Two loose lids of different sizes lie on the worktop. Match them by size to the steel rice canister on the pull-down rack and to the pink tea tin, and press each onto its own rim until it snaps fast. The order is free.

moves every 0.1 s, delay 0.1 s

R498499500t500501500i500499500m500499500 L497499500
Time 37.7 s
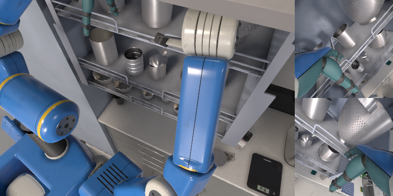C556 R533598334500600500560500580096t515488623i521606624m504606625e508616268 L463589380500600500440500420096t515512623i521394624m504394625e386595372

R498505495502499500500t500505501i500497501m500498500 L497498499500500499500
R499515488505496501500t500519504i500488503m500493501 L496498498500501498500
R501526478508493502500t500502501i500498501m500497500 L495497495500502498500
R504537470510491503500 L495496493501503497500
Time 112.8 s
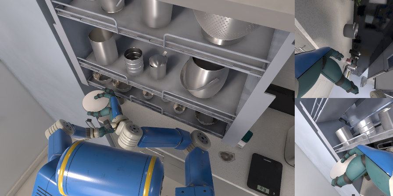C556 R440671363408525531530491595080t516499624i521569624m502619622e543711332 L446780389582448475443434451096t515513623i522394624m504393625e389716352

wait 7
Rt498532498m503463504
hold
hold
hold
hold
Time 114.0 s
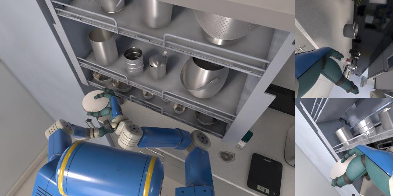C556 R440671363408525531530491595080t515499624i521569624m503618622e543711332 L446780389582448475443434451096t515513623i522394624m504393625e389715352

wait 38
B499501500
B494509500
B486522500
R495498496500500499500 B478534500
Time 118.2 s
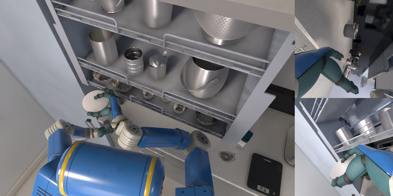C556 R439671362408524531530492595080t515499624i521569624m503618622e538711331 L443780388583449475444433451096t515513623i522394624m504393625e384716351

B474540500
B475540500
B480533500
B488519500
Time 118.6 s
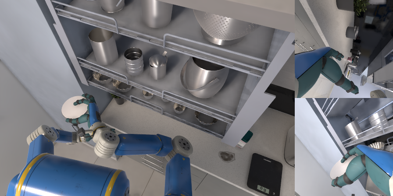C556 R413671355408526531529491595080t515499624i521569624m503618622e518711326 L420780381582448475443434451096t515513623i522394624m504393625e365716345

hold
R525498502
hold
hold
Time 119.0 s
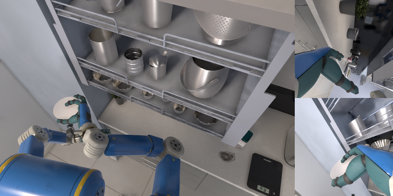C556 R416672356408525531530492595080t515499624i521569624m503618622e520712324 L421780382582449475443433451096t515513623i522394624m504393625e364715345

hold
hold
hold
hold
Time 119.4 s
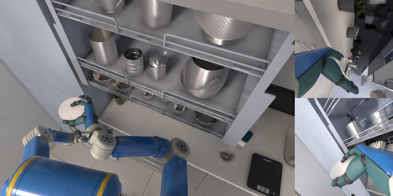C556 R415671354408525531530491595080t515499624i521569624m503618622e518711325 L421780381582449475444434451096t515513623i522394624m504393625e363716345

hold
hold
B500500500
R505497495
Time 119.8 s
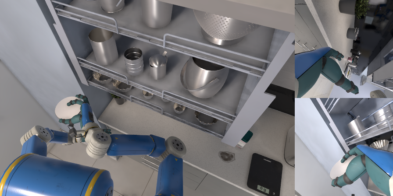C556 R414671356408525531530491595080t515499624i521569624m503618622e518711325 L420780381582448475443434451096t515513623i522394624m504393625e363715345

hold
hold
R504490505500504500500e505481507 L498499499
R511480511500509500500e511461513
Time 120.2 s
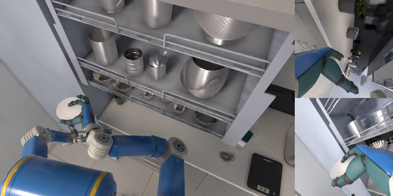C556 R415670356409525533532491594080t515499624i521569624m503618622e518708326 L420780381582448475443434451096t515513623i522394624m504393625e363716345

R519468517500513500500e509452514
R523461520501516500500e500459511
R524458521501517501500e493465508
R524458522500518501500e492468507
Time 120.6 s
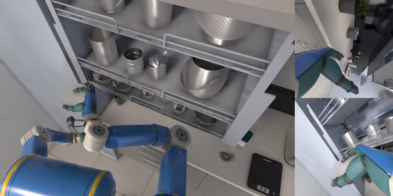C556 R424655366418525552552491585080t515499624i521569624m503618622e519690331 L420780381582449475443434451096t515513623i522394624m504393625e363715345

R524458523500518500500e492467506
R522459523501518500500e491467504
R519464519501516501500e492472503
R517470515501513501500e493477501
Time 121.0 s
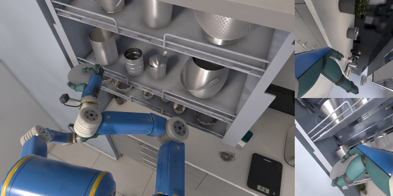C556 R434639377434524571572491569080t515499624i521569624m503618622e515676333 L420780381582448475443434451096t515513623i522394624m504393625e363715345

R513479510500509500500e497482500
R509484506500506500500e496488500
R506491502e498496500
R503496500501501500500e499499500
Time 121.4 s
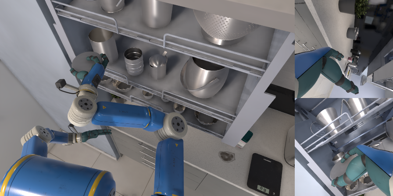C556 R438632381441524577578492562080t515499624i521569624m503618622e514671333 L420780381582448475443434451096t515513623i522394624m504393625e363715345

hold
R501499498
hold
hold
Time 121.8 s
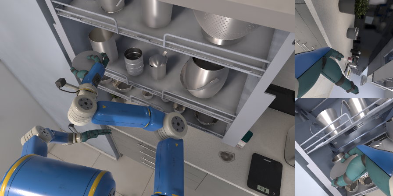C556 R438632382441524577578491562080t515499624i521569624m503618622e514671333 L420780381582448475443434451096t515513623i522394624m504393625e363715345

R501498497
hold
R501498497
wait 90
R503499507501500501500
R505499518503500502500
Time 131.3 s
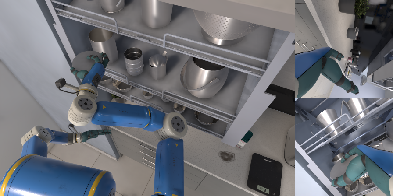C556 R438632382441523577578491562080t515499624i521569624m503618622e514671333 L420780381582448475443434451096t515513623i522394624m504393625e363715345

R508499530505500503500
R509499538505500504500e508508499
R510499541505500504500e507507499
R510499540505500504500e502507500
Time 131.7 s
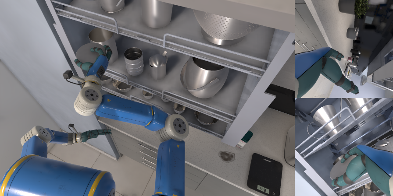C556 R441632396440516579578491561080t515499624i521569624m503618622e517675332 L420780381582448475443434451096t515513623i522394624m504393625e363715345

R510499539504500503500e500506500
R510499538503500502500e498504501
R509500533503500501500e497500500
R508500527502501501500
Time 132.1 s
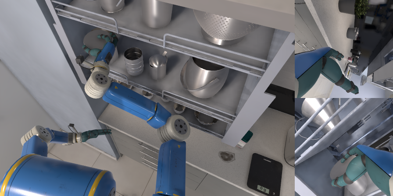C556 R444632414440510579579491561080t515499624i521569624m503618622e517676332 L420780381582448475443434451096t515513623i522394624m504393625e363715345

R507499518
R504499511501500501500
R499501507
R496504506
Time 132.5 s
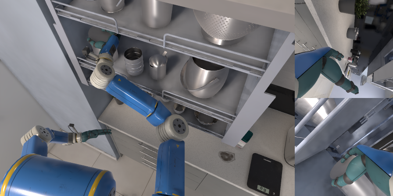C556 R446633423440508580579491560080t515499624i521569624m503618622e515676333 L420780381582448475443434451096t515513623i522394624m504393625e363715345

R494504507
R494502507499500499500
R496500504496500497500
R498500501493501495500
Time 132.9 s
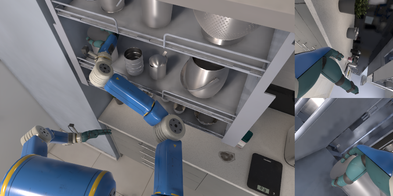C556 R443635427440510580579490561080t515499624i521569624m503618622e511675333 L420780381582448475443434451096t515513623i522394624m504393625e363715345

R499499499492505494500
R498499499493508495500
R498500499496510497500
R498501499498510499500
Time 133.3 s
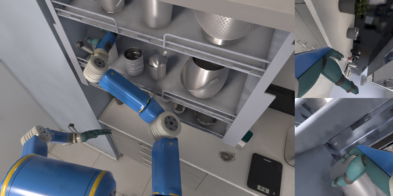C556 R443636427448522582583491555080t515499624i521569624m504618622e505669333 L420780381582448475443434451096t515513623i522394624m504393625e363715345

R499502500499509500500
R500504500500508500500e487495499
R501503500500505500500e493494499
Re495499500
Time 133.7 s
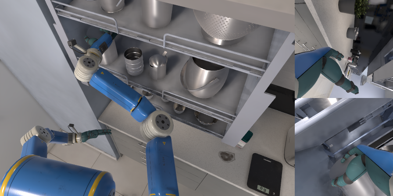C556 R442636428458523588589490545080t516499624i521569624m505618622e501667333 L420780381582448475443434451096t515513623i522394624m504393625e363715345

hold
hold
hold
hold
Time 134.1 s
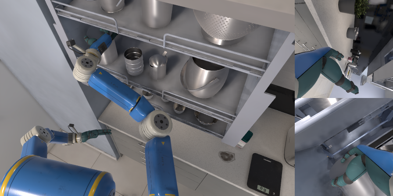C556 R442636428459523588589490544080t516498624i521569624m505618622e500667333 L420780381582448475443434451096t515513623i522394624m504393625e363715345

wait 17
Ri500501501m499464504
hold
hold
hold
hold
hold
hold
hold
hold
hold
R502501500
R502499500
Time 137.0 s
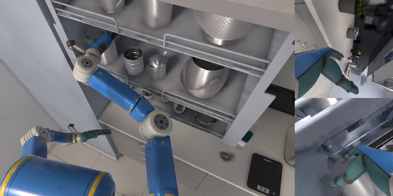C556 R442636428459523588589490544080t516499624i521569625m505618622e500667333 L420780381582448475443434451096t515513623i522394624m504393625e363715345

R502497500
R502496500
R502496499
hold
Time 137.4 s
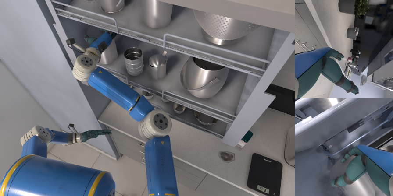C556 R442636428459524588589490544080t515498624i521570625m503618622e500666333 L420780381582448475443434451096t515513623i522394624m504393625e363715345

hold
hold
hold
R501497497
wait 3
R501499497
R501501497
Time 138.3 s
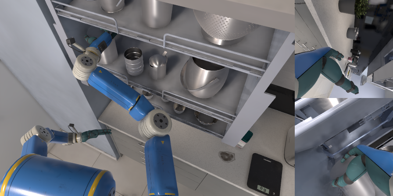C556 R442635428459523588589491544081t514498624i521570625m502618622e500666333 L420780381582448475443434451096t515513623i522394624m504393625e363715345

R502501497
hold
hold
hold
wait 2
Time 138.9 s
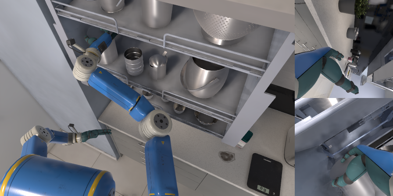C556 R442636428459523588589490544081t515498624i521570625m504618622e500667333 L420780381582448475443434451096t515513623i522394624m504393625e363715345

hold
hold
hold
hold
hold
hold
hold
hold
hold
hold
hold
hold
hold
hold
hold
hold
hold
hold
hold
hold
Rt500533499i500499499m500465504
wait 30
R501501498
R501502498
hold
hold
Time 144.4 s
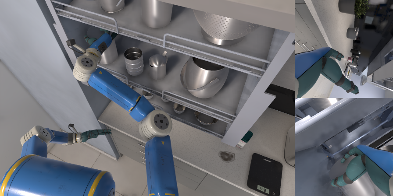C556 R442636428459523588589490544080t516498624i521568624m504618622e500667333 L420780381582448475443434451096t515513623i522394624m504393625e363715345

hold
Rt495515501i500504501m500481504
Rt492495500i500516502m500516493
Rt493500501i500514501
Rt493502500i500516500m499516492
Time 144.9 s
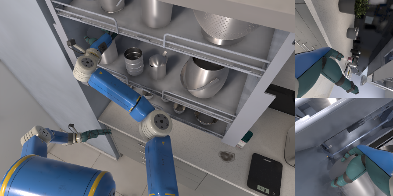C556 R442637428459523588589490544094t511495625i521580626m504628618e500667333 L420780381582448475443434451096t515513623i522394624m504393625e363715345

Rt496493497i501516499m500512493
Rt496486494i501516498m500506497
Rt498487495i501516497
Rt501494499i501516496
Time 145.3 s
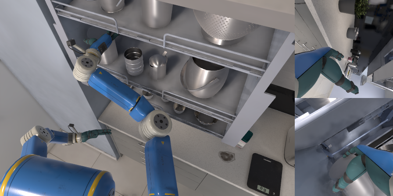C556 R442637428459524588589491544096t506485620i522599624m504639613e500667333 L420780381582448475443434451096t515513623i522394624m504393625e363715345

Rt501501501i501516495m500500501
Rt501504502i501515494
Rt500504502i501513494m500501501
hold
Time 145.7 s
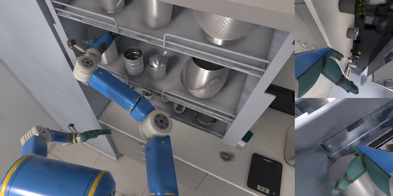C556 R442637428459523588589491544096t508487622i523619617m504639613e500667333 L420780381582448475443434451096t515513623i522394624m504393625e363715345

Rt500502501i500506497
Ri500505497
hold
R501499498
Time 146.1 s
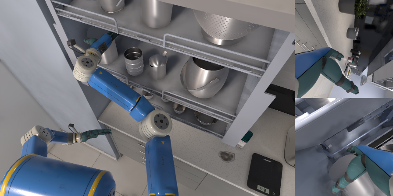C556 R442637428459523588589491544096t508488622i524626613m504640614e500667333 L420780381582448475443434451096t515513623i522394624m504393625e363715345

hold
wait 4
R502492498497498500500
R502486499495496499500
R500479503493495499500
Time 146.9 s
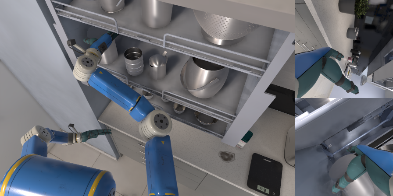C556 R442635429457526587588492546096t508488622i524626613m504640614e500665333 L420780381582448475443434451096t515513623i522394624m504393625e363715345

R497478508492494499500
R493484513495496499500
R491493517
R492498516500500500500
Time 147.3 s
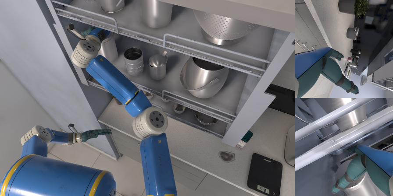C556 R440629434452534581585495552096t508488622i524626613m504640614e491656330 L420780381582449475443434451096t515513623i522394624m504393625e363715345

R495499511
hold
hold
R504498497
